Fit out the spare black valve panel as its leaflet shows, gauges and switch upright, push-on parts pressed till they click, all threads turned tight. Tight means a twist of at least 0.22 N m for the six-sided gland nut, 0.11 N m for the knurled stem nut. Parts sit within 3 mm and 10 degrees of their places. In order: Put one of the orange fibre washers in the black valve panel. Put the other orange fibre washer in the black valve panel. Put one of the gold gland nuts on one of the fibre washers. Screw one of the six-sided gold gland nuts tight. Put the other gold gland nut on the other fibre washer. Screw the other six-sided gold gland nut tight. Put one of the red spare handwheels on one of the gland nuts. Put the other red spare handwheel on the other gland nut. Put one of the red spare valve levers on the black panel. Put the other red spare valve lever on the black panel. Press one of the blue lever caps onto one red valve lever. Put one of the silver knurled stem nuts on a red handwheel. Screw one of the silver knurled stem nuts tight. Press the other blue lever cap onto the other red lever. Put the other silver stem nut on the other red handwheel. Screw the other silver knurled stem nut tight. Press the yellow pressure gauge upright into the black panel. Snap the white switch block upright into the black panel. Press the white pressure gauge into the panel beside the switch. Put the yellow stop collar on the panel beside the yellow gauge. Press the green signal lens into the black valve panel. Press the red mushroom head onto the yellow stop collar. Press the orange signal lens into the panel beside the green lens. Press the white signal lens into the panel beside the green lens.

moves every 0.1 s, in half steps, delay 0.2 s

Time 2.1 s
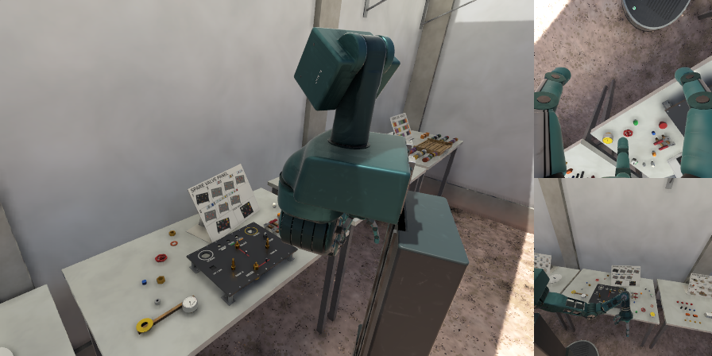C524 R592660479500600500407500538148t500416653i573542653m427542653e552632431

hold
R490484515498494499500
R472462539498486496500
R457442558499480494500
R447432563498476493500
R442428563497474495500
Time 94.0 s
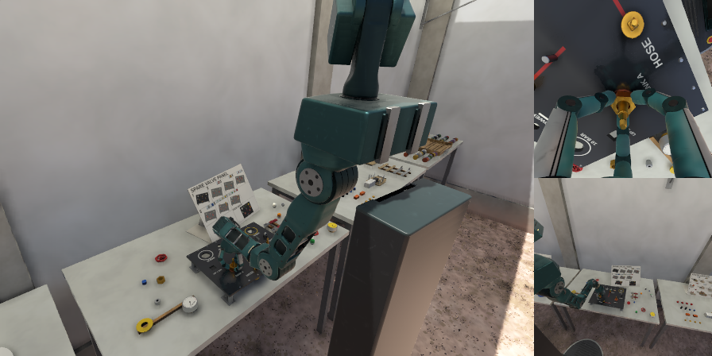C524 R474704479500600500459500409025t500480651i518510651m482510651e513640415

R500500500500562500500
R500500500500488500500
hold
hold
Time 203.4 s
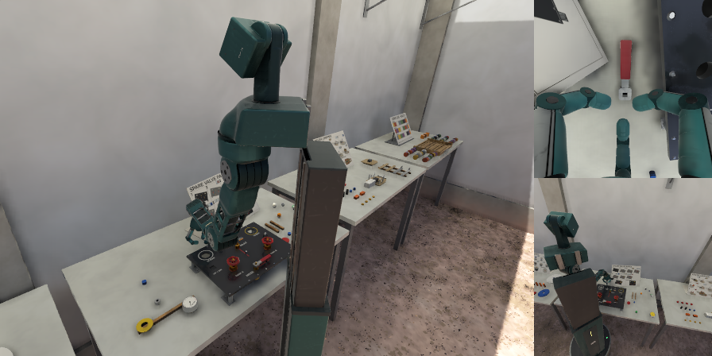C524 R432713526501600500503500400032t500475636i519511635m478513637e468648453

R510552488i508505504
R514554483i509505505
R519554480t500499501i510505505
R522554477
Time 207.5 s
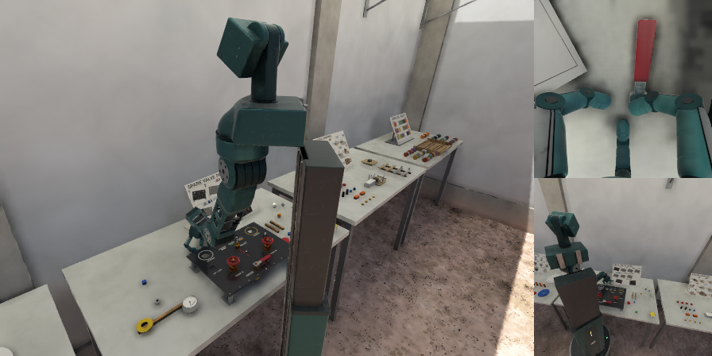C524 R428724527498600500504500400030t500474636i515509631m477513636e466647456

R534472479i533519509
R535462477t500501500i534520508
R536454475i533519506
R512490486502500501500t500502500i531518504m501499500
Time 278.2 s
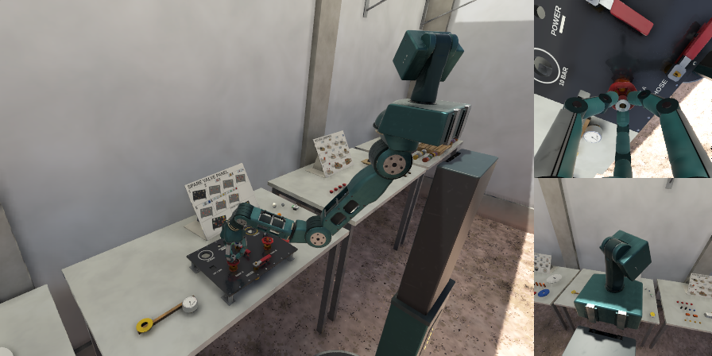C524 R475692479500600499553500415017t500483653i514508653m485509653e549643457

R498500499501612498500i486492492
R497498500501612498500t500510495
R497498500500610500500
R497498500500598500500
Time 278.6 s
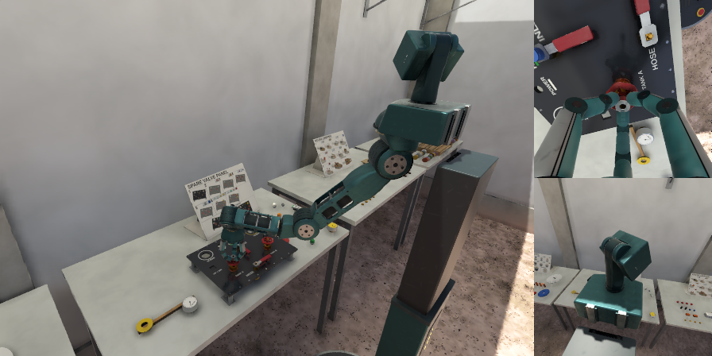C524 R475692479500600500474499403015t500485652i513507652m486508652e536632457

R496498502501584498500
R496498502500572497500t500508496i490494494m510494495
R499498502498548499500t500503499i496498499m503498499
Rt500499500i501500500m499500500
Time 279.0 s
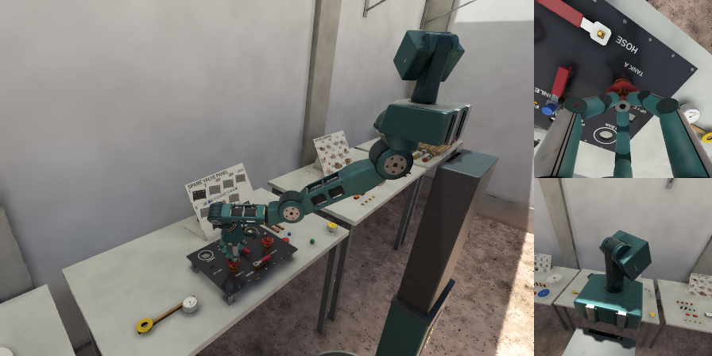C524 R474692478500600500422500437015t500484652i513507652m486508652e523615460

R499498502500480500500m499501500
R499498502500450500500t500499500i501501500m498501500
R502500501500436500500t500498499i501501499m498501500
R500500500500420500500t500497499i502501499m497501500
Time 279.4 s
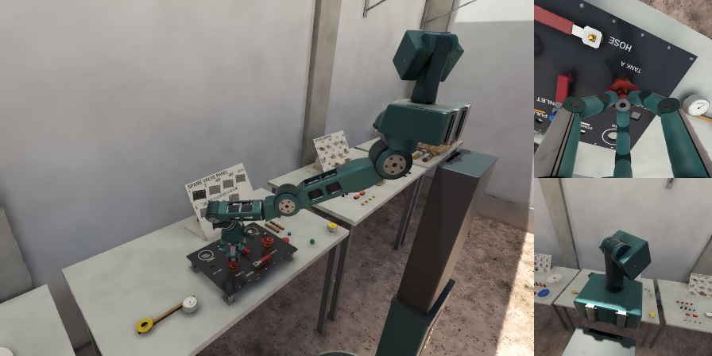C524 R474692479500600500428500431019t500482653i515509653m484509652e525619460

R500502500500402500500i502501499m499501500
R501500498500390500500t500499500
R503500500502386501500
R504500501502386501500i501501500
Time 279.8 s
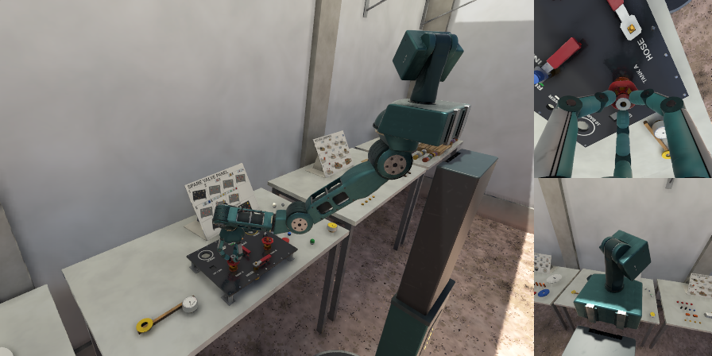C524 R474692479500600499477499403024t500479652i517510652m482510652e534630457

R503500503500386500500
R502500501500386500500t500499500m499500500
R500502500499388502500
R500500500500418503500t500504500i497498500m504498500
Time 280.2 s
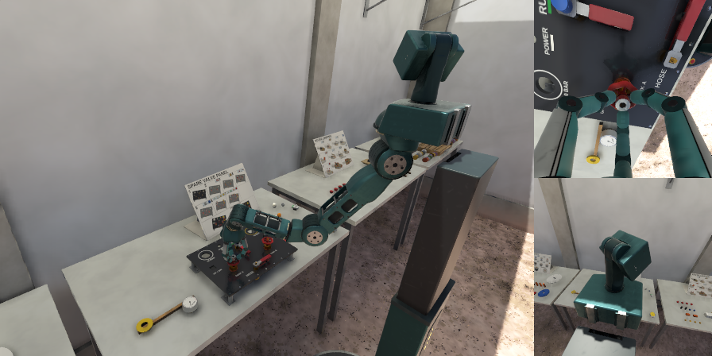C524 R474692479501600500566499424025t500479652i518511652m482510652e550643458

Rt500504500m504498500
R502500501500522500500t500504500i496498500
R502502501498574499500t500504500i496498500m499500500
R500502500498604499500t500499500i496498500
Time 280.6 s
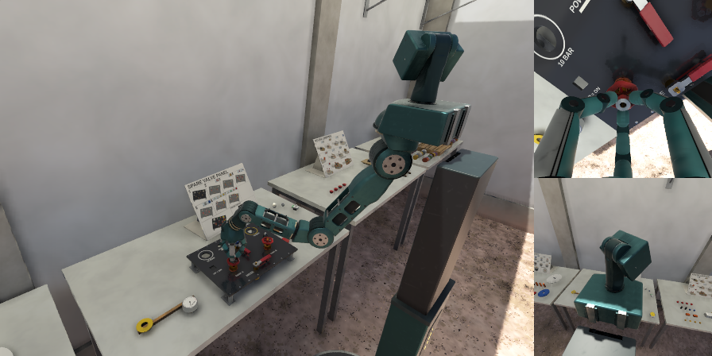C524 R474692479500600500584500446019t500482652i515509652m484509653e553645459

R500502500500612500500i499499500
R498500499501612498500t500504498i496497497m506496497
R498498499501612498500t500509497i490494495m512493495
R498498499501610498500t500511495i487492492m515491492
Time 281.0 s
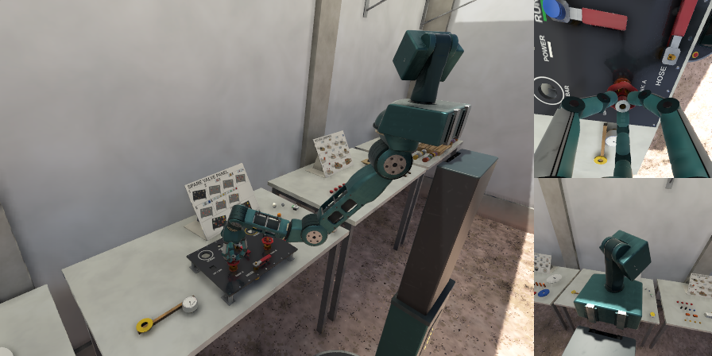C524 R475692479500600499522499402018t500483652i514508652m484509652e544639456

R498498499501612498500m514492493
R499498502500602500500m513493493
R499498502500586500500
R499498502498576499500t500509496m512493494
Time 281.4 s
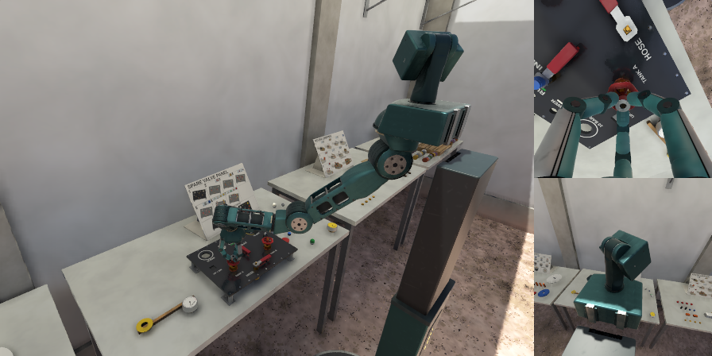C524 R474692479500600500453500412015t500484652i513508652m486508652e533629457

R500496500498558499500t500504498i494496497m506497497
R500496500498532499500t500499500i500500501m500500501
R499498502500494500500i501500500m499500500
R500498500499460502500t500499500i501501500m499501500
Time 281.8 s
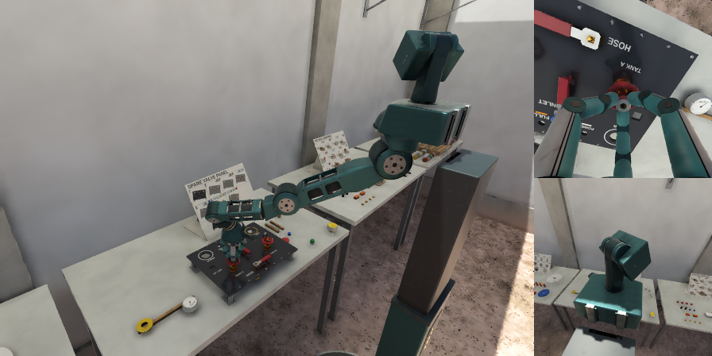C524 R474692479500600500417500445017t500483652i514508652m485509652e521612461

R501500498500442500500t500498500i501500499m498501500
R501500498500430500500m498501500
R500502500500412500500
R502502501500396500500
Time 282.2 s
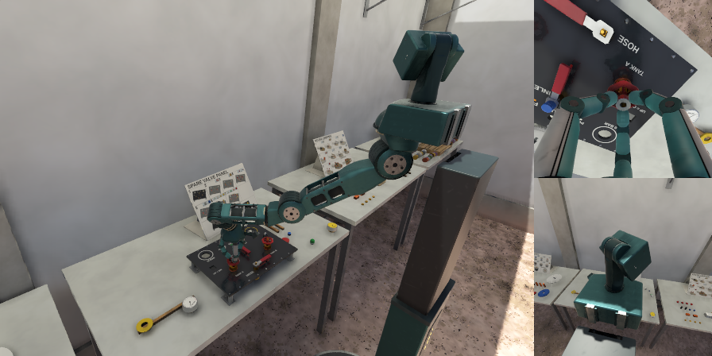C524 R474692479500600500443500418021t500481652i516509652m484509652e529624458

R503500500500388500500
R503500500500386500500
R503502500500386500500
R502500501502386501500i501501500m499500500
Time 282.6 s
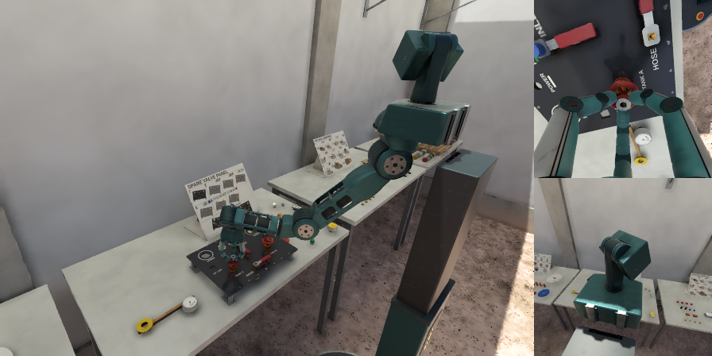C524 R474692479501600499509499400022t500481652i516509652m483510652e539635456

R500500500500386503500t500499500i502501500
R500500503499398502500t500502500i498499500m503498500
R500500503500442500500t500504500i496498500m504498500
Rm504498500
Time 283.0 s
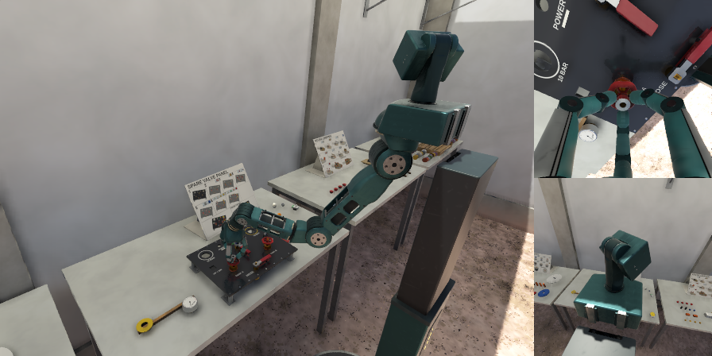C524 R474692479500600500584500446022t500481652i517510652m483510652e553645459

Rt500504501i496498500m500500499
Rt500501500i497499499m503498499
Rt500504497i493496496m508495496
Rt500507496i490494495m511493495
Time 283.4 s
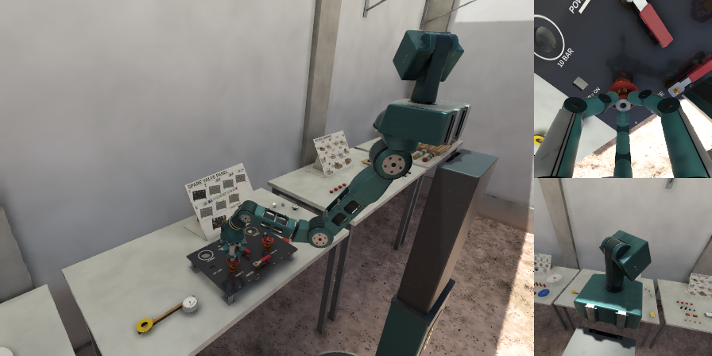C524 R474692479500600501588500453017t500484653i514508653m484509653e554645459

Ri491495495
R500500500500502500500t500506497
R501500498500530500500
R501500498500572500500
R500500500500600500500
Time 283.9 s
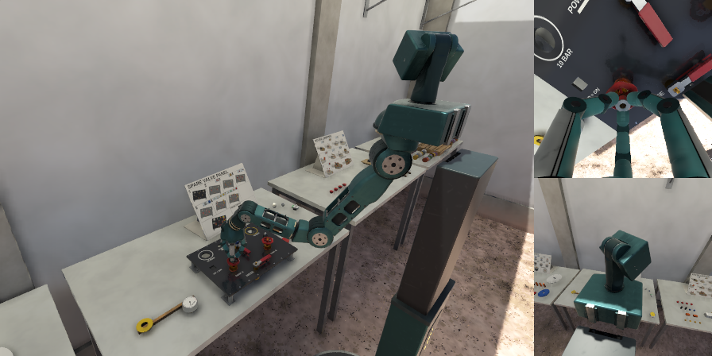C524 R474692479501600500584500445015t500484652i513508652m486508652e553645459

R498500499500610500500
R498500499501612498500t500508497i490494495m512493494
R498500499501612498500t500509496i488493493m513492493
R498500499501612498500
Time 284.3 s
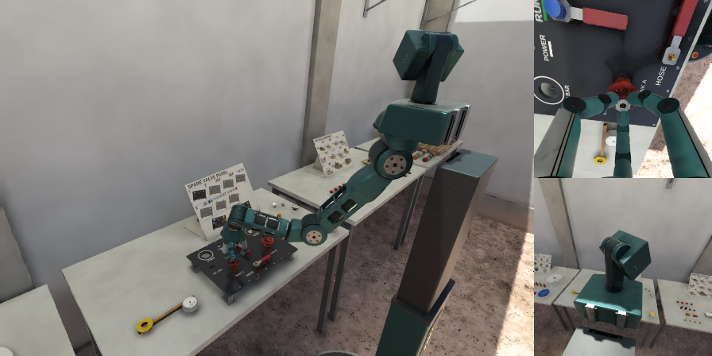C524 R474692479500600499522499403015t500484652i513508652m486508652e544639457

R498500499500612500500
R497500500500602500500
R497500500500586500500m513492493
R497500500498574499500
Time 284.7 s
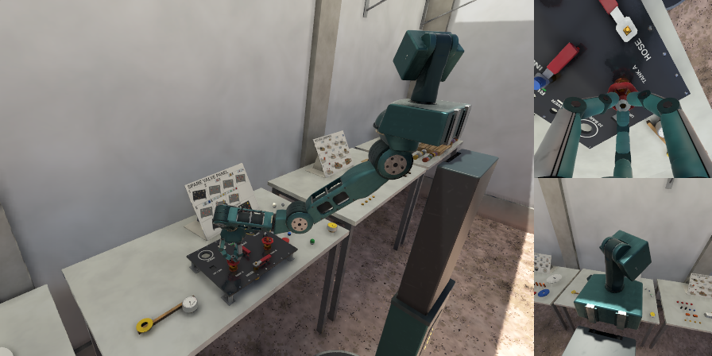C524 R474692479500600500446500416015t500485652i513508652m486508652e530626458

R499498502498558499500t500505498i494496497m507496497
R499498502498532499500t500501500i500500501m501500500
R499500502500498500500t500499500i501500500m499500500
R499500502499464502500t500498500i501500500m499501500
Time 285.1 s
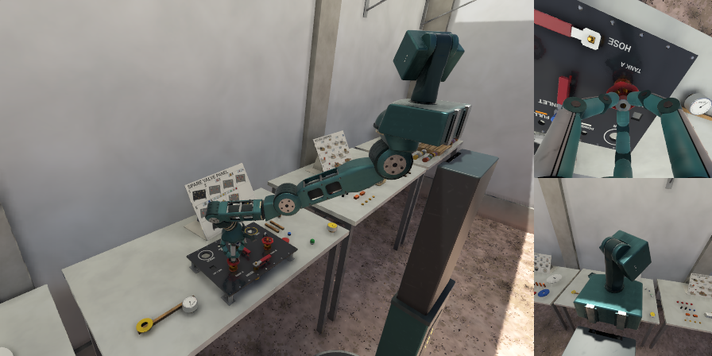C524 R474692479500600500418500443016t500484652i514508652m486508652e523614461

R500500500497444500500t500498500i501501499m498501500
R500502500498434499500t500498499i501501499m497501499
R498502499500418500500
R500502497499398502500m499501500
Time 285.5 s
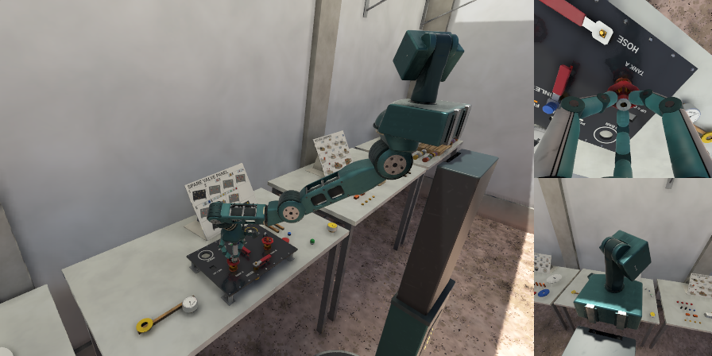C524 R474692479500600500441500420021t500481652i516509652m484509652e528623459

R501500498500388500500
R504500501502386501500
R503500500502386501500t500499501i501500500m499500500
R502502501500386500500
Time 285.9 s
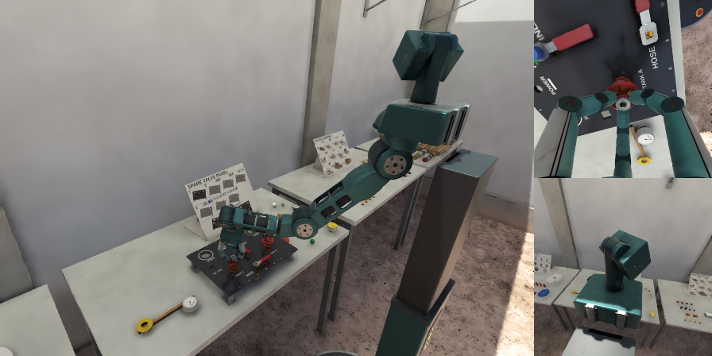C524 R474692479501600500515499401023t500481651i517510652m482510652e542638456

R502502501500386500500t500499501i501501501
R502500501499392502500t500501500i499500500m501499500
R499500502499432502500t500504500i497498500m504498500
R499500502499482502500t500504500i496498500
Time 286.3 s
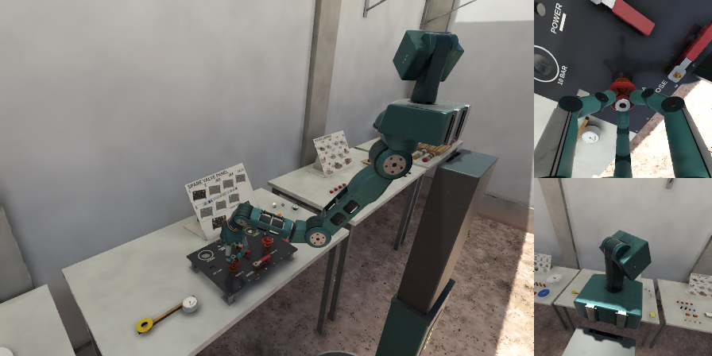C524 R474692479501600500577500436025t500479652i518510652m482510652e551644458

R500502500500540500500t500504500i496498500m504498500
R501500498500586500500t500504500i496498500m499500500
R500500500500606500500t500502499i498499499m503498499
R500502500500610500500t500506497i493496496m508495496
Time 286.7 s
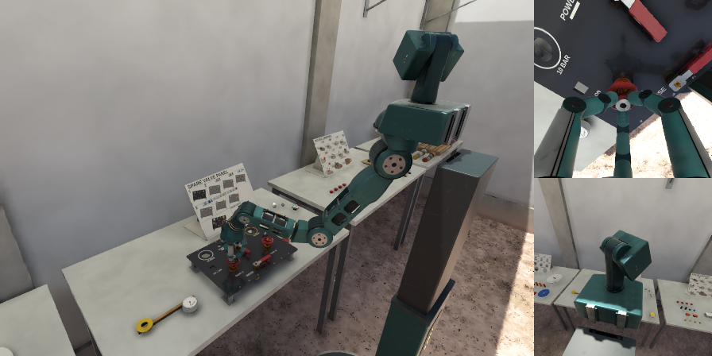C524 R474692479500600500570500428018t500483653i514508653m484509653e551644458

R501502498501612498500t500510495i488493493m513492493
R501500498501612498500t500510495i487492492m513493493
R500498500498612499500
R498498499498610499500
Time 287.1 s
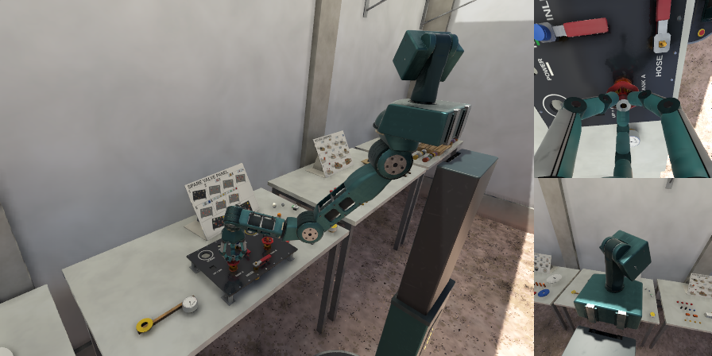C524 R474692479500600500506500400015t500484652i514508652m486508652e543638456

R500498500501596498500
R498498499501582498500
R498498499500572500500t500508496i489493494m510494495
R500498500500550500500t500503499i495497498m504498498
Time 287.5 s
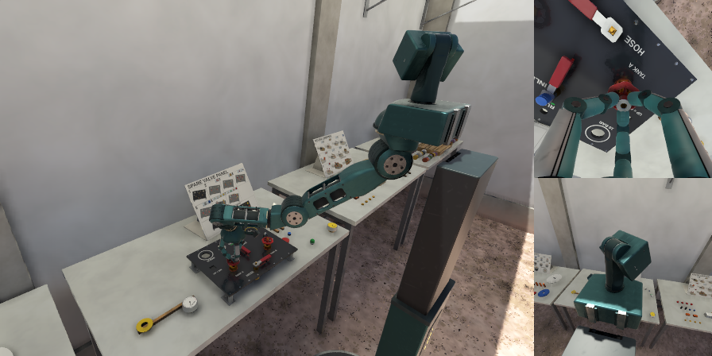C524 R474692479500600500436500423015t500485652i514508652m486508652e529625458

R500498500497522500500t500499500i501500500m499500500
R497498500497488500500
R498500499500458500500t500499500i501501500m499501500
R500500500500442500500t500498500i501501500m498501500
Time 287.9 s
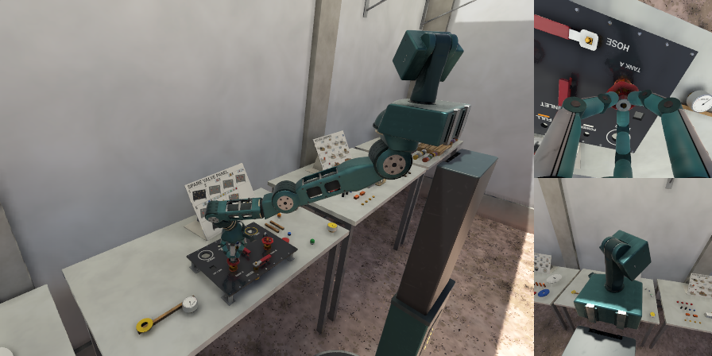C524 R474692479500600500417500444018t500483652i515509652m485509652e522612461

R503500500500434500500i502501500
R500500500500414500500
R500502500500396500500
R503502500500388500500t500499500m499501500
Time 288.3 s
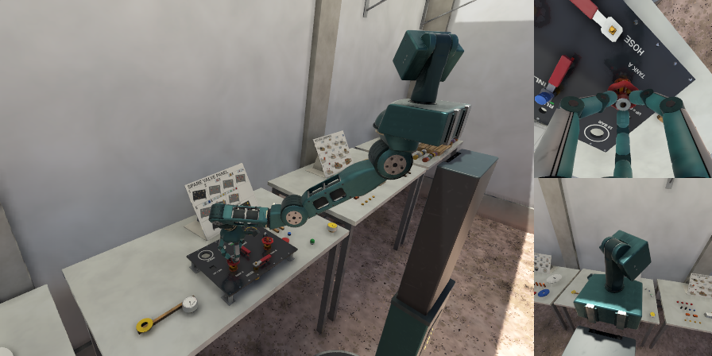C524 R474692479500600499458499409022t500481652i517510652m483510652e532628458

R503500500502386501500t500498500
R503500500502386501500i501500500
R502500501500386500500m499501500
R502500501499386502500
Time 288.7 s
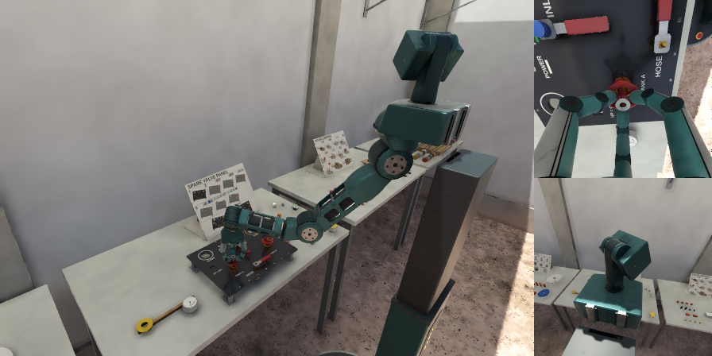C524 R474692479501600500539500408024t500479652i518510652m482510652e546641457

R500500503499398502500t500503500i497498500m502499500
R499500502500442503500t500505500i496498500m504498500
R500500500500492500500i496498500
R503502500498550499500t500505500i496497500m504498500
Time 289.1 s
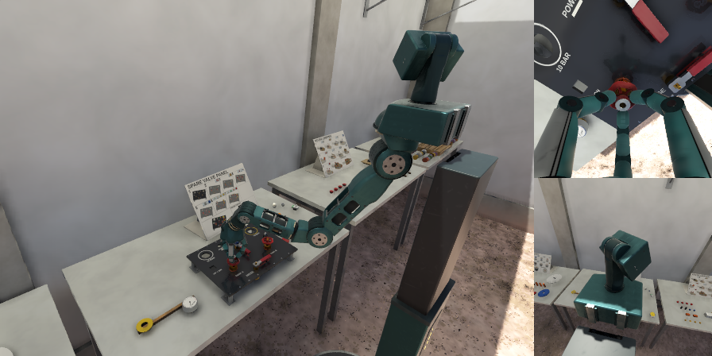C524 R474692479500600500588500452021t500482652i516509653m483510652e554645459

R501502498500592500500t500501500i499500500m501500500
R498502499500608500500t500504498i495497497m506497497
R500500500500610500500t500508495i490494494m510494494
R500500500501612498500t500511494i487492492m513492492
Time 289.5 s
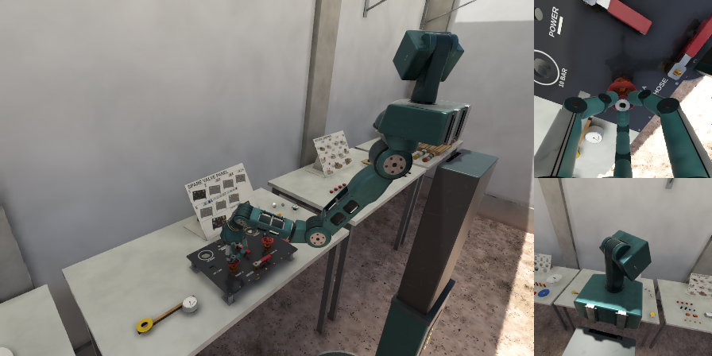C524 R474692479500600500559500419018t500483653i515508653m485509653e551644458

R499500502501612498500
R499498502500612500500
R499498502500608500500m511493494
R499498502501592498500
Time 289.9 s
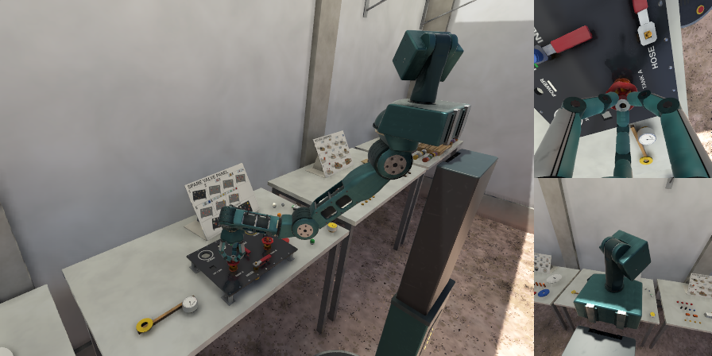C524 R474692479500600499471499404015t500484652i513508652m486508651e535631457

R499498502500578500500
R499498502500568500500t500508496i490494495m509494495
R502498501500546500500t500503499i496498499m504498499
Rt500499500i501500500m499500500
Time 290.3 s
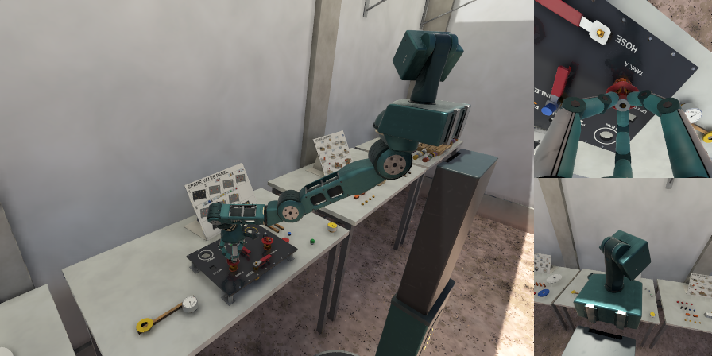C524 R474692479500600500422500438015t500484652i513508652m486508651e523615460

R500498500497484500500
R500500500497456500500t500498499i501501499m499501499
R500500500500444500500i501501499m498501499
R502500501502436501500t500498500m498501500
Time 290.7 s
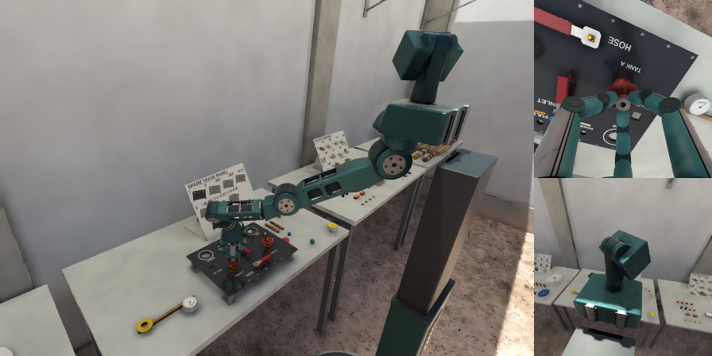C524 R474692479500600499426499433019t500482652i515509652m485509652e525618460

R500500500500416500500m499500500
R501502498500396500500
R501502498500386500500i501501500
R503500500502386501500t500499501i502501501m499501501
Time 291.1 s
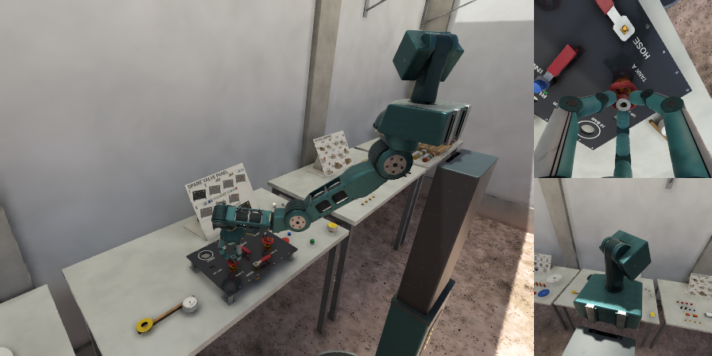C524 R474692479500600499467499406022t500480652i516509652m483510651e532628458

R502500501502386501500
R502500501500386500500
R502500501499386502500t500499500
R500500503499398502500t500504500i497498500m502499500
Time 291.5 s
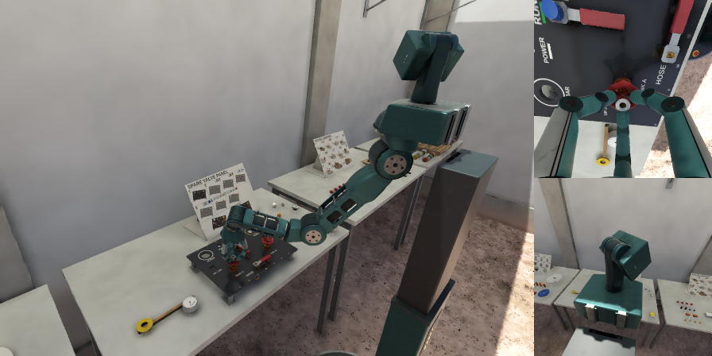C524 R474692479501600500548500412024t500479653i518510652m483510652e546641457

R499500502500440503500t500505500i496497500m504498500
R500500500500482500500t500505500i495497500
R501502498500502500500t500505500i495497500m504498500
Rt500502499i498499499m501499499
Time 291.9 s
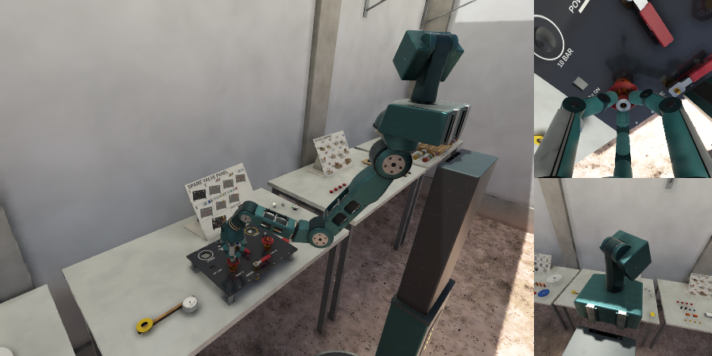C524 R474692479500600500588500453018t500483653i515509653m485509652e554645459

Rt500505497i493496496m506496497
Rt500509495i488493493m511494494
R500500500498510499500t500508496i490494494m509495495
R501500498498550499500i491495495
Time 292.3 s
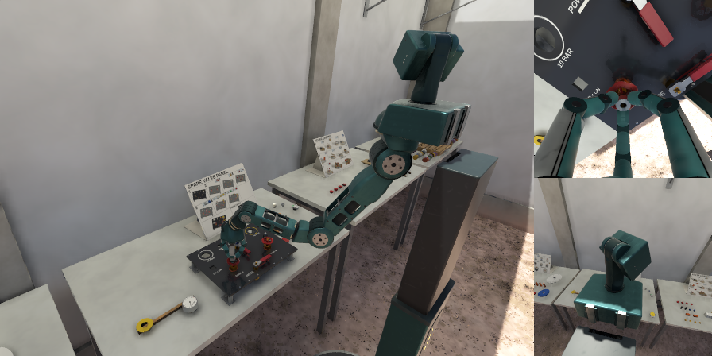C524 R474692479500600500588500452016t500484652i514508652m486508652e554646459

R501500498500590500500
R501500498500608500500i491495495m510494495
R501500498501612498500t500509496i489494494
R498500499501612498500t500510495i488493493m512493493
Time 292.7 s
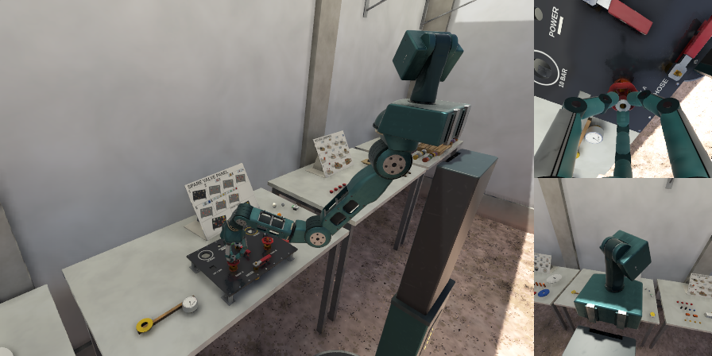C524 R474692479500600499551499414015t500484652i513508652m486508652e549642457

R498500499501612498500t500511495m513492493
R498498499501612498500
R498498499501608498500
R497498500500592500500
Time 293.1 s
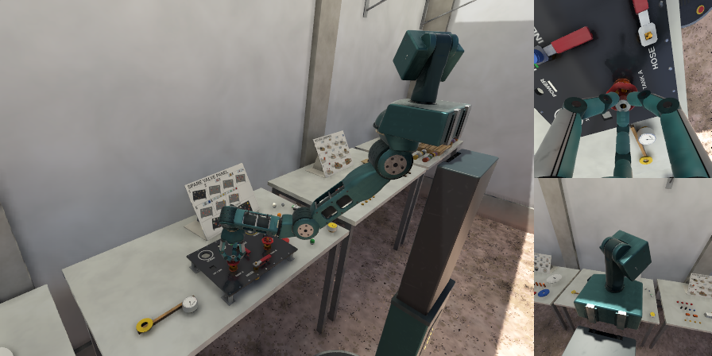C524 R474692479500600499472499404015t500485652i513508652m486508652e535631457

R497498500500576500500
R497498500500568500500t500509496i489494494m511494494
R499498502498548499500t500504499i495497498m504497498
R499498502498524499500t500499500i501500500m499500500
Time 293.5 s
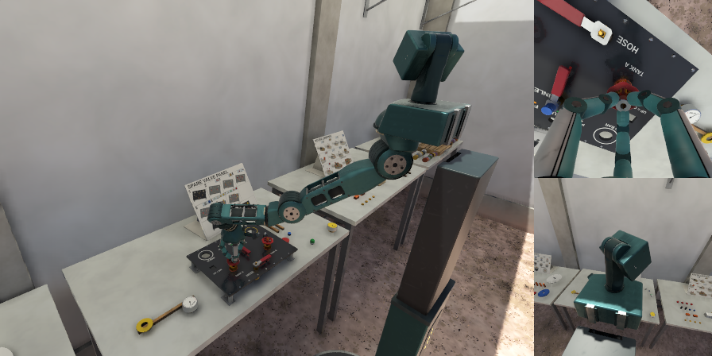C524 R474692479500600500423500436015t500485652i513508652m486508652e524617460

R497498500500490500500
R497500500500460500500t500498500i501501500m499501500
R500500500500446500500t500498499i501501499m498501500
R502500501500440500500i502501499m497502500
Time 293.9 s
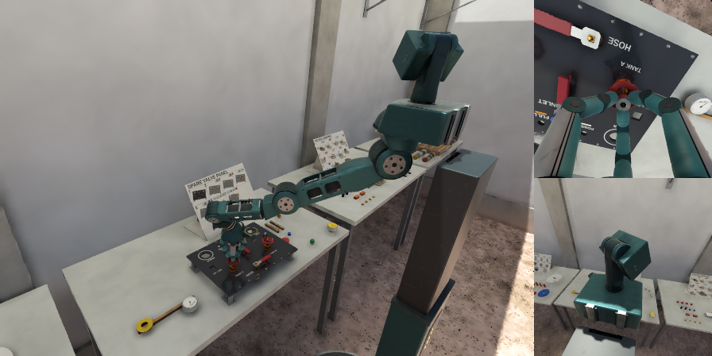C524 R474692479500600500422500438018t500482653i515509652m485509652e522613461

R501500498500420500500m499501500
R501500498500400500500
R503500500500388500500t500499500
R503500500500386500500i501501501
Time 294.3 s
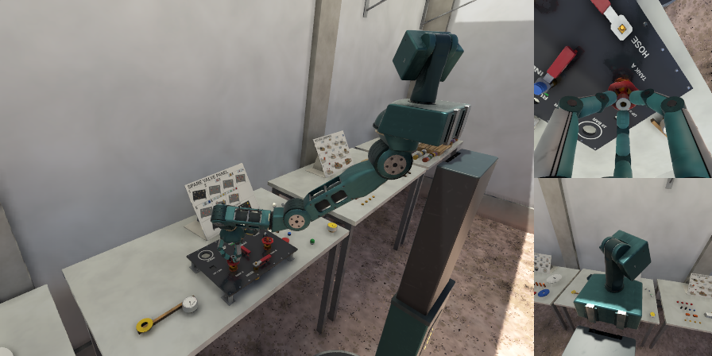C524 R474692479500600499473500404023t500481652i517510652m483510652e535631457

R502500501500386500500t500499501m499501501
R502502501500386503500t500499501
R502502501499386502500
R502500501500392500500t500502500i498499500m502499500
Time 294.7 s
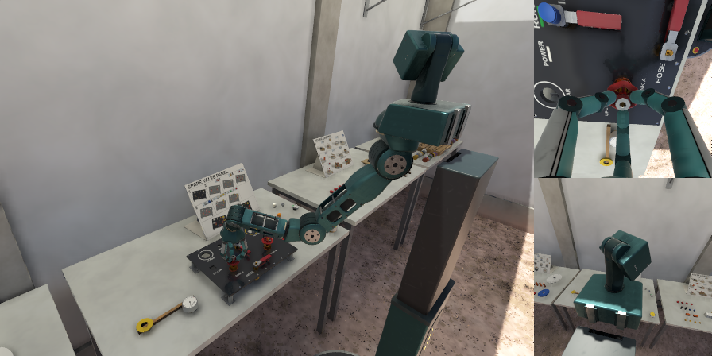C524 R474692479501600500545499410024t500479652i518510652m482510652e545640457

R499500502500432503500t500505500i496498500m505497500
R500500500500482503500t500505500i496498500
R502500501500538500500t500505500i496497500m505497500
R500500500498580499500t500501500i498499500m500500499
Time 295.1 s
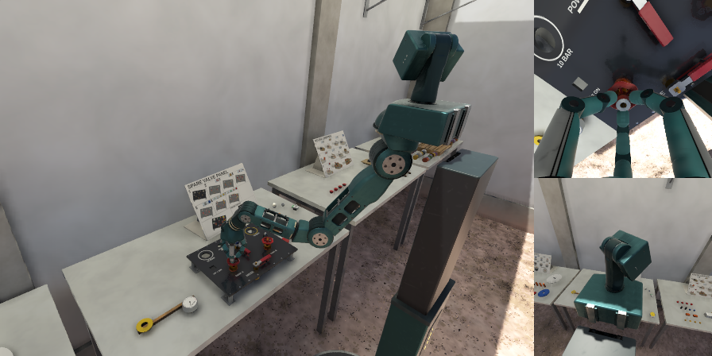C524 R474692479500600500588500452019t500483653i516509653m485509653e554646459

R500502500498600499500t500505497i495497497m506496496
R500502500500604500500t500509495i490494494m512493493
R500500500501606498500t500512494i487492492m515491492
R500498500501606498500
